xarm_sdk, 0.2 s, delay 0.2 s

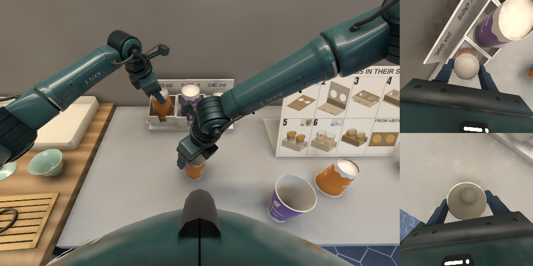R 417 20 102, 20 22 -95, 70 -71 -1, 83. L 632 140 162, 35 -19 -92, -87 -42 -25, 56. Base. Head 0 49. Camera 107 0 553, 66 0 -75, 0 -100 0
right.set_servo_cartesian([417.4, 19.6, 102.2, -179.1, -17.5, 44.5])
right.set_gripper_position(642)
left.set_servo_cartesian([632.5, 140.4, 161.8, -165.0, -18.1, -68.8])
left.set_gripper_position(433)
base.move(0.0, 0.0, 0.0)
head.move(0.0, 48.6)

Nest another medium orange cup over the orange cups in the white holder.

right.set_servo_cartesian([417.2, 19.6, 101.0, -179.1, -17.5, 44.5])
right.set_gripper_position(616)
left.set_servo_cartesian([634.4, 141.4, 155.8, -165.0, -18.1, -68.3])
left.set_gripper_position(588)
base.move(0.1, -0.2, 0.0)
head.move(-0.1, 48.6)
